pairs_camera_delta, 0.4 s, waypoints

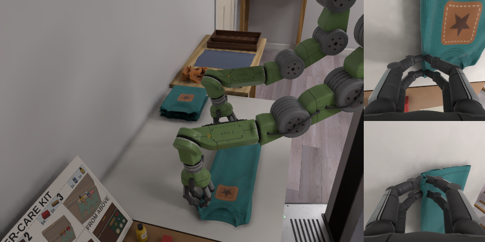R 200 45 1455, 31 82 47, 90 -10 -43, 0, tips 18 -9 145, 18 7 144, -18 8 144, -18 -9 145. L 64 271 1136, 18 83 53, 94 2 -35, 0, tips 19 7 145, 18 -8 145, -18 -8 145, -18 8 145. Base. Camera 916, -5 -82 -57

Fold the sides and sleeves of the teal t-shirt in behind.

R: position x=-19 y=+3 z=+11 rotation rx=-0.4 ry=+1.2 rz=-1.8 thumb thumb_x=+0 thumb_y=+29 thumb_z=-19 index index_x=+0 index_y=-40 index_z=-31 middle middle_x=+0 middle_y=-40 middle_z=-31 ring ring_x=+0 ring_y=+42 ring_z=-32 | L: position x=-18 y=+5 z=+11 rotation rx=+0.0 ry=+0.0 rz=+0.1 thumb thumb_x=+0 thumb_y=-29 thumb_z=-20 index index_x=+0 index_y=+42 index_z=-33 middle middle_x=+0 middle_y=+42 middle_z=-33 ring ring_x=+0 ring_y=-41 ring_z=-32
